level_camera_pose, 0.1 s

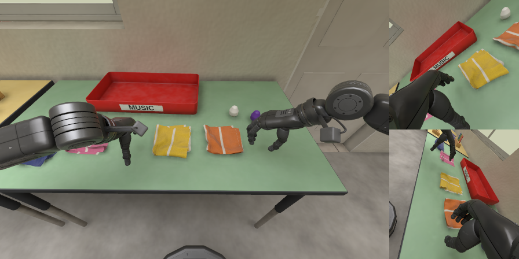R 208 389 298, -4 100 -3, -86 -2 50, 41, tips 15 19 125, 21 75 126, 4 75 125, -13 76 122, -28 78 110. L -193 400 300, 0 100 0, -1 0 -100, 96, tips 15 12 123, 21 -104 125, 4 -106 125, -13 -107 122, -28 -104 102. Base. Head 0 40. Camera 512, 0 74 68, 100 0 0
R552597324496600497414498550041t500500500i500500500m500500500r500500500l500500500 L452600325500600500499500400096t500500500i500500500m500500500r500500500l500500500 B500500500 E500500

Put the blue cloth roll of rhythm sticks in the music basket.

R552597324496600497414498550042 Li500498500m500499500 B507560500
